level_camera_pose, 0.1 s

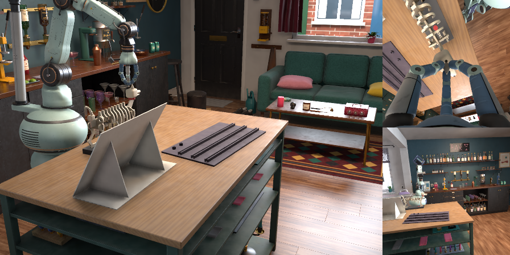R -310 409 1918, -3 100 0, -8 0 100, 11, tips 0 -13 147, 12 7 147, -12 8 146. Base. Camera 683, 0 32 95, 100 0 0
R423602730497600500492500600011t500500500i500500500m500500500 B500500500

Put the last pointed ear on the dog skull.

R423604730496600500492500600000t500504499i495496497m503499499
